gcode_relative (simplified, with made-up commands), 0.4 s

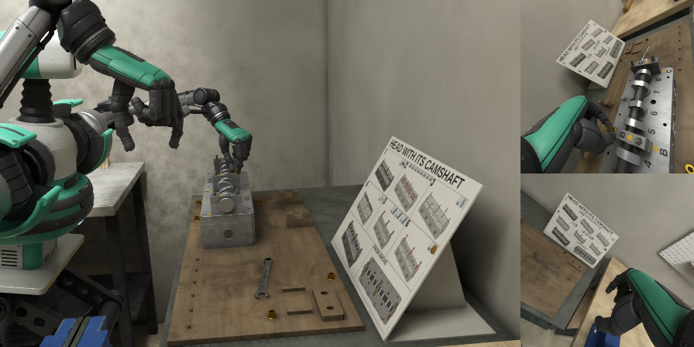R 347 -347 1215, 0 0 -100, 100 1 0, 30, tips 15 16 125, 15 78 126, 6 44 74, -10 40 66, -22 39 59. L 462 279 1010, 3 -3 -100, -71 70 -4, 1, tips 15 -35 124, 16 -58 125, 7 -44 64, -10 -41 57, -21 -41 52. Base. Camera 466 -1036 1341, 5 97 -26, 100 -6 -5

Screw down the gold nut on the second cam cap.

T1 G91 G1 X0.0 Y0.0 Z0.0 A0.0 B0.0 C0.0 S30.4
T2 G91 G1 X-0.1 Y-0.7 Z0.1 A0.2 B0.0 C-48.5 S0.0
T2 M100 (middle) 0.1 -1.1 -0.8
T2 M100 (ring) 0.4 -1.7 -0.7
T2 M100 (little) -0.7 -1.7 -0.6
